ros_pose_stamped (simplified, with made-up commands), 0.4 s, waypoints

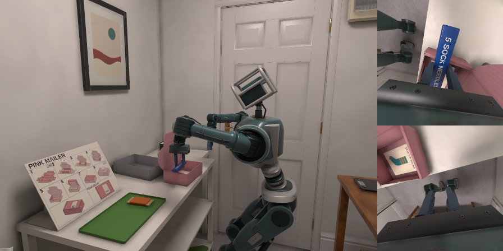R 353 -209 152, 1 26 -97, -8 -96 -26, 30. L 449 96 121, -1 0 -100, 100 4 -1, 31. Base. Camera -57 1318 574, 34 -93 -17, -94 -34 -1
right_pose: {position: {x: 0.3534, y: -0.2087, z: 0.1522}, orientation: {x: -0.991, y: 0.039, z: -0.002, w: 0.129}}
right_gripper: {position: 0.0301}
left_pose: {position: {x: 0.4488, y: 0.0955, z: 0.1215}, orientation: {x: -0.693, y: -0.721, z: 0.002, w: 0.004}}
left_gripper: {position: 0.0313}
base: {forward: 0.0000, left: 0.0000, turn_left: 0.000}

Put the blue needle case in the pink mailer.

right_pose: {position: {x: 0.3536, y: -0.2088, z: 0.1523}, orientation: {x: -0.991, y: 0.039, z: -0.002, w: 0.129}}
left_pose: {position: {x: 0.4309, y: -0.0139, z: 0.1005}, orientation: {x: -0.729, y: -0.684, z: 0.018, w: 0.019}}
left_gripper: {position: 0.0285}
